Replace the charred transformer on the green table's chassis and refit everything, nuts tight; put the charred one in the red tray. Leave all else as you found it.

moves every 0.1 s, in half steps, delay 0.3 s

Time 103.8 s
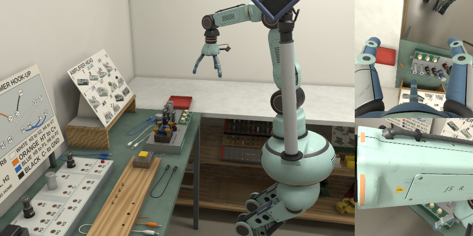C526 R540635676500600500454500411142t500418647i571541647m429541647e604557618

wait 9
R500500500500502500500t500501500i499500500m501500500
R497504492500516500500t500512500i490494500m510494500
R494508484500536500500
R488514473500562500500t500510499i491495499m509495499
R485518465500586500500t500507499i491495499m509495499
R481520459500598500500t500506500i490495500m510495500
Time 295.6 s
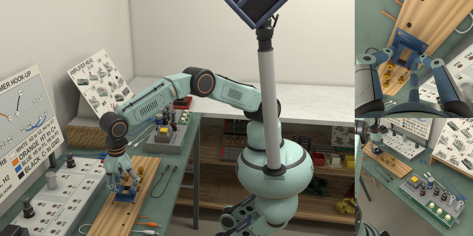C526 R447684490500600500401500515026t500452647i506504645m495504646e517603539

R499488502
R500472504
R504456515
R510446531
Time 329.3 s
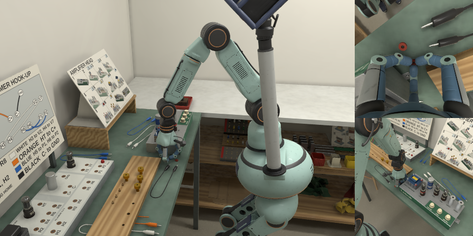C526 R486705569500600500406500466009t500487632i511506632m489506632e535571579

R500484500
R500482500
R500484500
R500490500
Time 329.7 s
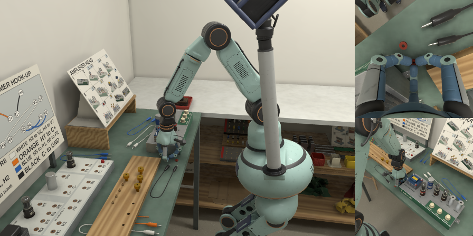C526 R486703569500600500406500466009t500487632i511506632m489506632e537569580

hold
hold
hold
R500484500
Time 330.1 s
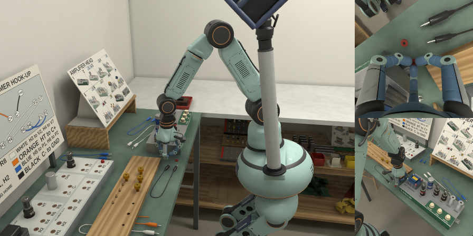C526 R486700569500600500406500466009t500487632i511506632m489506632e539568580

R500466500
R502442501
R500420500
R500406500
R499408506501496498500
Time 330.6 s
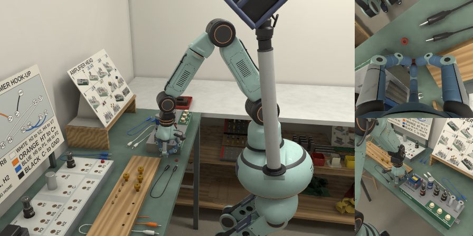C526 R486696569500600500406500466009t500487632i511506632m489506632e541567580

R501432536501470498500
R500462568501440498500
R499492581500430500500
R498516572500436500500
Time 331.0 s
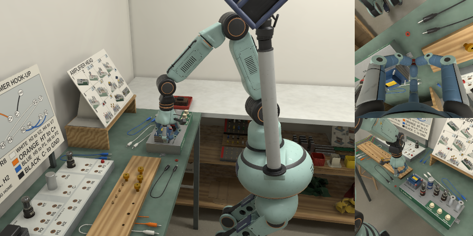C526 R486675571499600500408499462009t500487632i511506632m489506632e556560583

R501530542503460499500
R500534515
R500522500
hold
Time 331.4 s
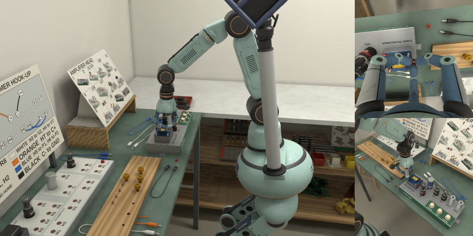C526 R486675586500600499435499424009t500487632i511506632m489506632e556560585

hold
hold
R500504500
R500508500
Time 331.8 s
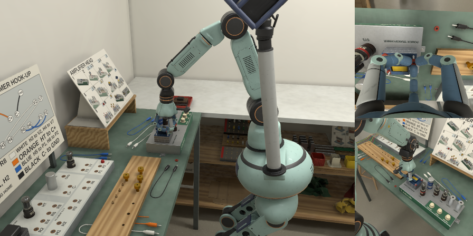C526 R486679587500600500437500422009t500487632i511506632m489506632e554561585

R499508502
R499506502
R500506500
R500506500
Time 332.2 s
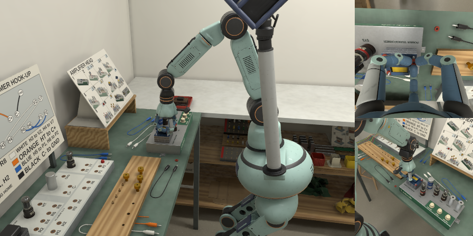C526 R486679587500600500437500422009t500487632i511506632m489506632e553561585

R500506500
R500506500
hold
hold
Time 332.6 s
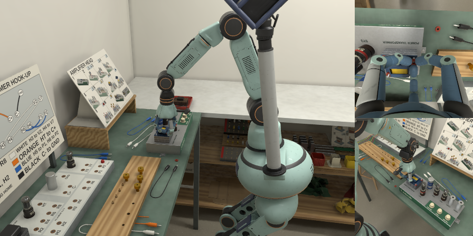C526 R486681587500600500437500423009t500487632i511506632m489506632e553562585

hold
Rt500501499i498499499m501499499
Rt500501500i499500500m501500500
Rt500498500i502501500m498501500
Rt500495500i504502500m496502500
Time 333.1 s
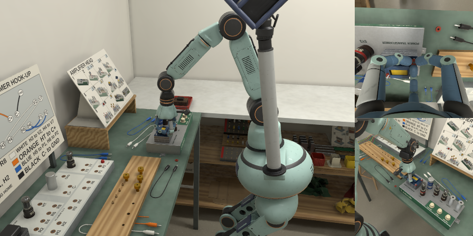C526 R486682587500600500437500423009t500487632i511506632m489506632e552562585

Rt500494500i506503500m495503500
hold
hold
hold
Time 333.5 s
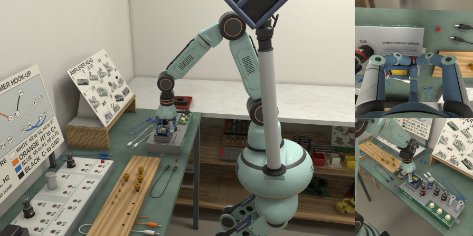C526 R486682587500600500437500423015t500484632i513507632m487507632e552562585

Rm499501501
Rt500500501
R500498500i500501500
hold
R500494500
R500486500
R500476500
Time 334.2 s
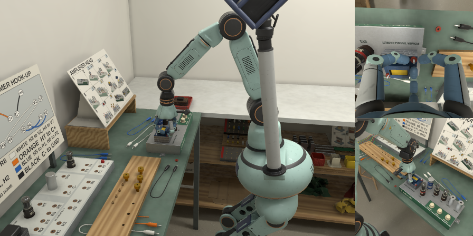C526 R486681587500600500437500423022t500481633i517509632m483510633e552562585

R500468500
R500468500
R500474500
R500482500
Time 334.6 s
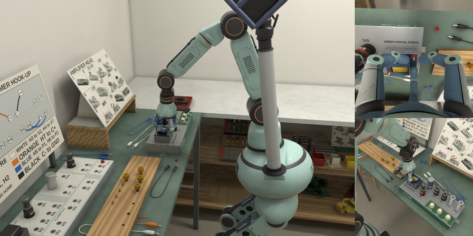C526 R486678587500600500437500423022t500481633i517510632m483510633e554561585

hold
hold
hold
R507500485500512500500
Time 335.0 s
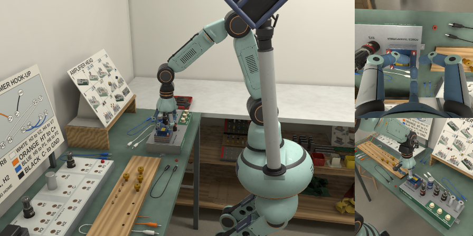C526 R486673587500600500437500423023t500481633i517510632m483510633e558560585

R517502466500528500500
R530502443500550500500
R538506425498566499500
R537528427497564501500
